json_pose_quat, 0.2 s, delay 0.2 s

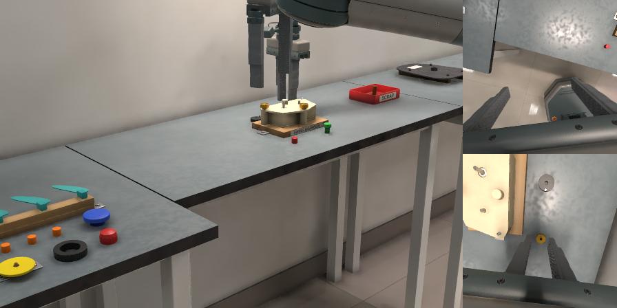R 724 -254 46, 0 0 -100, 90 -44 -1, 34. L 559 258 229, 0 0 -100, 0 -100 0, 128. Camera 91 1384 491, 42 -85 -33, -90 -44 -1
{"right": {"position": [0.724, -0.254, 0.046], "rotation": [0.003, -0.848, -0.530, 0.001], "gripper": 0.034}, "left": {"position": [0.559, 0.258, 0.229], "rotation": [0.001, -1.000, 0.000, 0.001], "gripper": 0.128}}

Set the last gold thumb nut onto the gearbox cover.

{"right": {"position": [0.726, -0.256, 0.038], "rotation": [0.000, -0.783, -0.622, -0.001]}, "left": {"position": [0.559, 0.259, 0.229]}}
